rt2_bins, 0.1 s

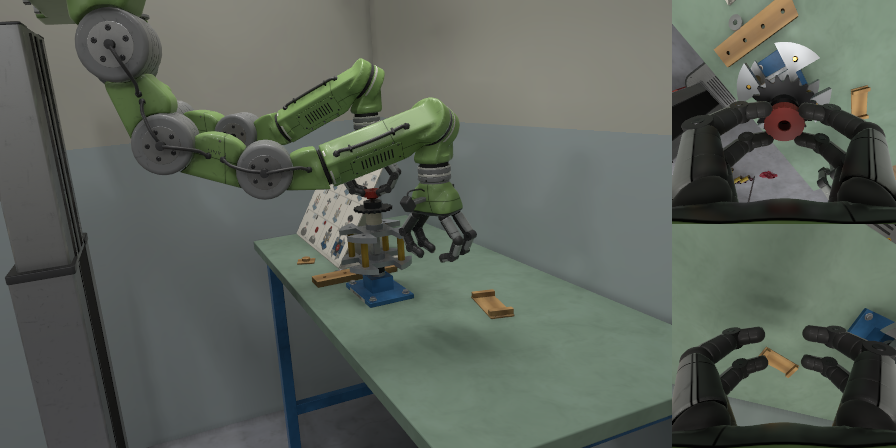R 585 -323 151, 1 1 -100, -41 91 0, 36, tips 18 -26 130, 18 26 130, -18 27 131, -18 -26 131. L 561 -76 236, 1 0 -100, 85 -53 0, 25, tips 18 22 130, 18 -20 131, -18 -19 130, -18 19 131. Base. Camera 96 -1195 485, 31 92 -25, 94 -34 -8

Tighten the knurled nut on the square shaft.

0 128 128 128 128 128 128 182 128 128 128 128 128 128 128 128 128 128 128 128 128 128 128 128 128 83 234 128 131 129 128 124 130 128 124 130 128 132 130 128 128 128
